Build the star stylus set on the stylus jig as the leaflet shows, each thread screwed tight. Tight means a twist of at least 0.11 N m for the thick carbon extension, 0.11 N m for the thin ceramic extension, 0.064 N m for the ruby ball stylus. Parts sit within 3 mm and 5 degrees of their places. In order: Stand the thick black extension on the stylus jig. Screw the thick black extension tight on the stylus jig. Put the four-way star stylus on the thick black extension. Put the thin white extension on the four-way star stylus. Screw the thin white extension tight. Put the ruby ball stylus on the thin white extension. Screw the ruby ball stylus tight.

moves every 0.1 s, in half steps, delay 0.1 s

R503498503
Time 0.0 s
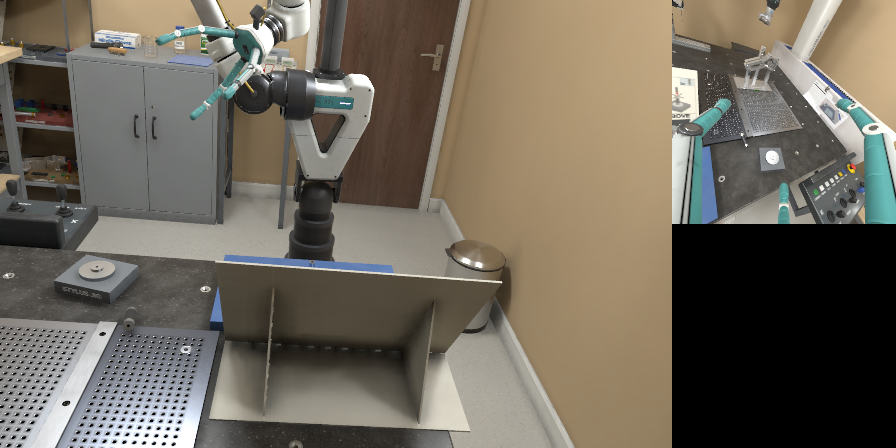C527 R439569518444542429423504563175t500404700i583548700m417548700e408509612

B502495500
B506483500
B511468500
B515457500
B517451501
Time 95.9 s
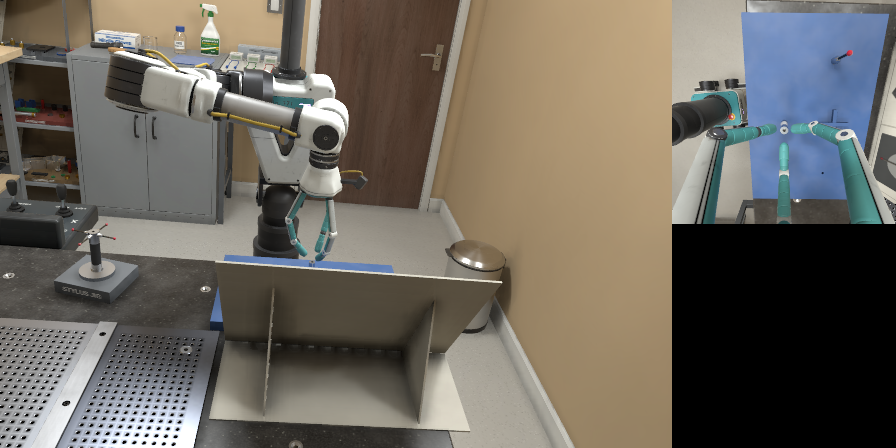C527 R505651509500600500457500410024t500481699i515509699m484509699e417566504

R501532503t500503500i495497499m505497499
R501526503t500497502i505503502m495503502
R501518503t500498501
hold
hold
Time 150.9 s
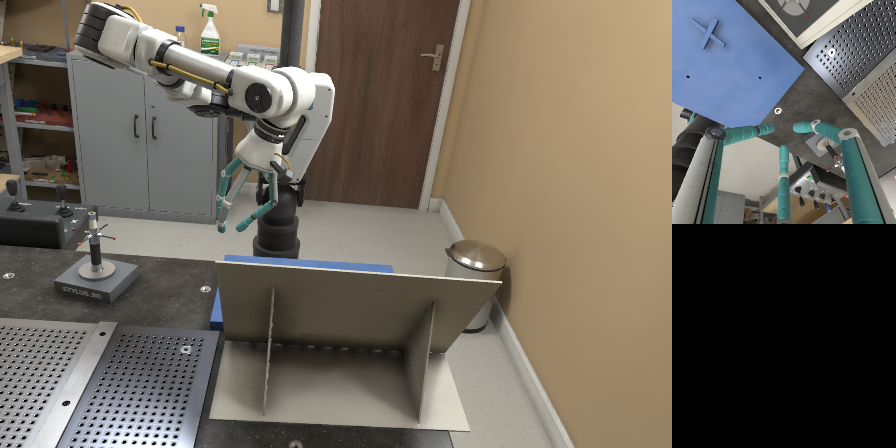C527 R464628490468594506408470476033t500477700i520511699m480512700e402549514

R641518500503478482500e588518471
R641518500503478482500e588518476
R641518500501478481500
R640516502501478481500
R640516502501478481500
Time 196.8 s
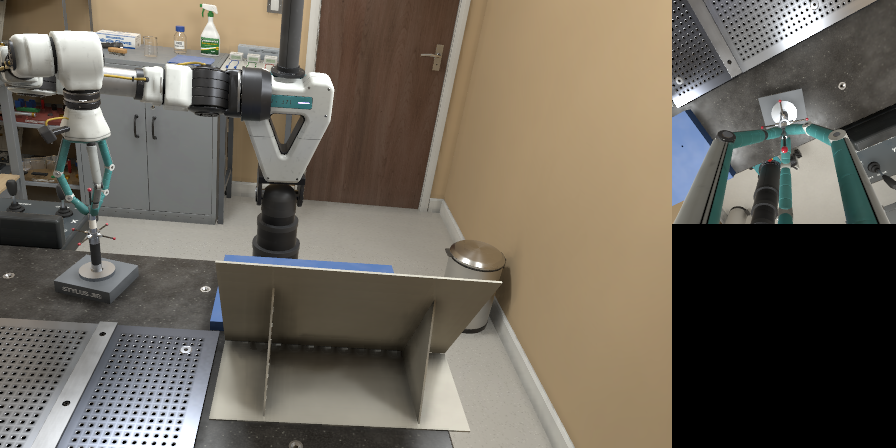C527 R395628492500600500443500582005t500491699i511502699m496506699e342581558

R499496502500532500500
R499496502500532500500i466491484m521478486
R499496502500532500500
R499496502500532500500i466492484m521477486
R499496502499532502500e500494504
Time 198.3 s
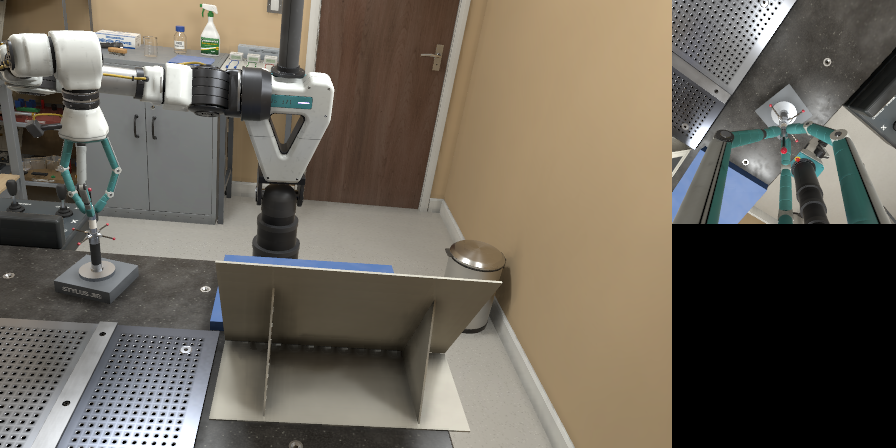C527 R395628492500600500481500598011t500488699i513503699m493508700e342580559

Rt500495500i502503500m492502500
Rt500497500i501503500
Ri499502500m497500500
hold
Ri500501500m500499500
hold
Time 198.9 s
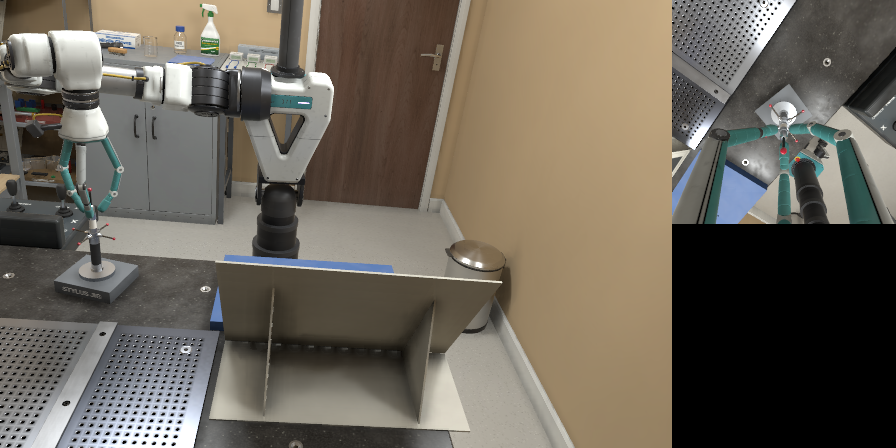C527 R395628492500600500481500598021t500483699i515508700m485509700e342580559

hold
R503486503t500494500i505503500m495503500
R503470503t500489500i510506500m490506500
R503448503t500490500
R503430503t500494500
R501418503497500501500
R503414503493500502500
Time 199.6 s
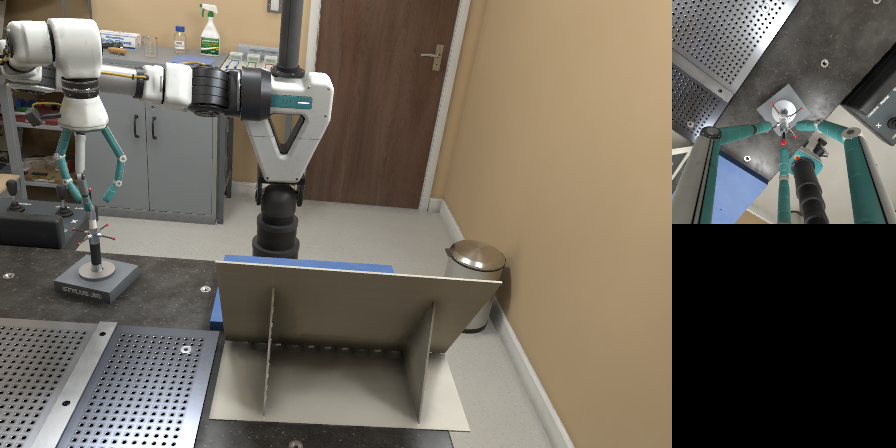C527 R395621492500600500481500598044t500472699i525514700m475514700e343578557

R504418506483500506500
R505424510470500510500
R504434512461500513500
R505444515456500515500
R506450513453500516500
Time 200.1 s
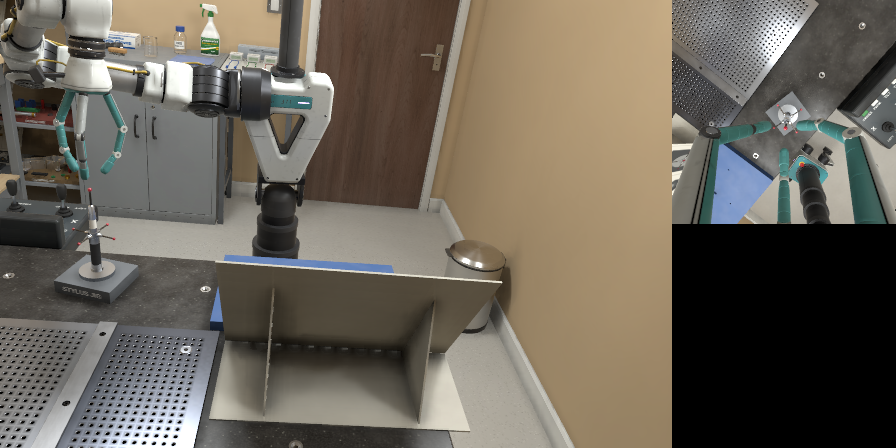C527 R395606492496599486481513597045t500471699i525514700m475515700e343575558

R507454511453500516500
R505460510458500514500
R505466510463500512500
R503476508
R502486505488500504500
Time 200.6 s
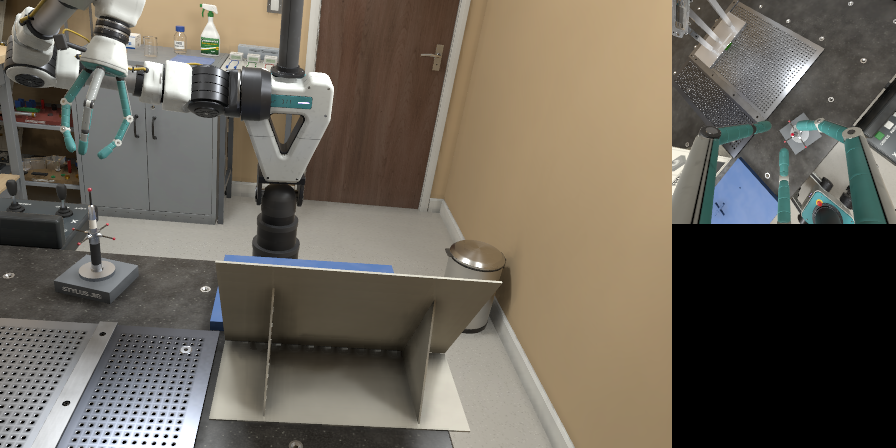C527 R395597492486589457478540589045t500471699i525514700m475515700e341576564

hold
hold
hold
hold
hold
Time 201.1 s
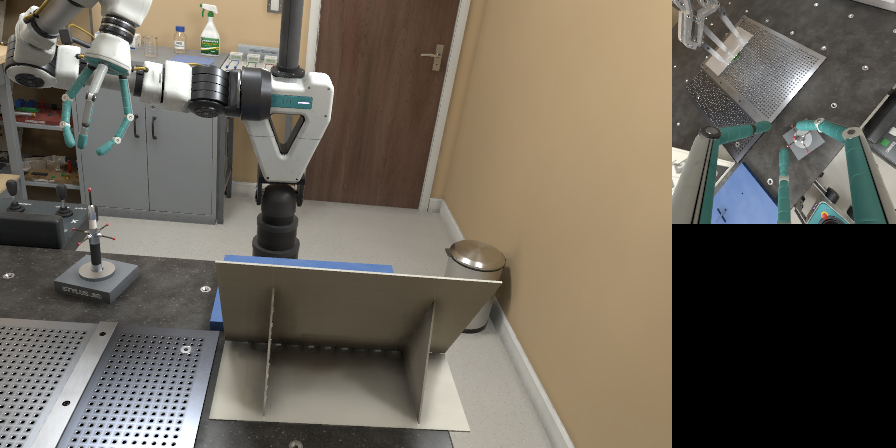C527 R395595492484586452477544587045t500471699i525514700m475515700e341576565

hold
hold
hold
hold
hold
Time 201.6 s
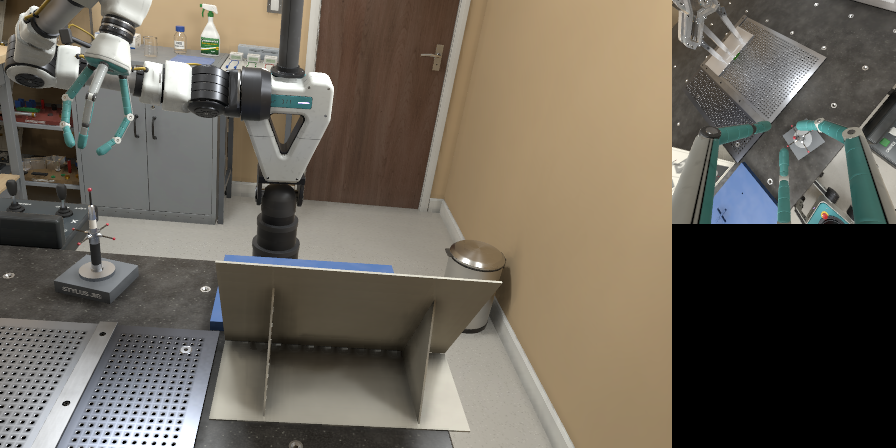C527 R395595492485587452477544587045t500471699i525514700m475515700e341576565

done
